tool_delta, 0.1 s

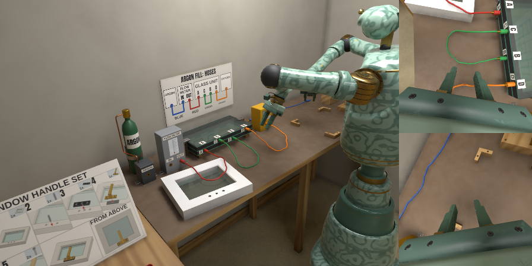R 621 588 1606, 18 85 49, 94 -1 -34, 38. L 279 586 1273, -47 87 -16, -34 -1 94, 38. Base. Camera 749, -4 43 90, 100 9 0

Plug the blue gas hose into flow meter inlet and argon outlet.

R500500500 L500501500 B499448512
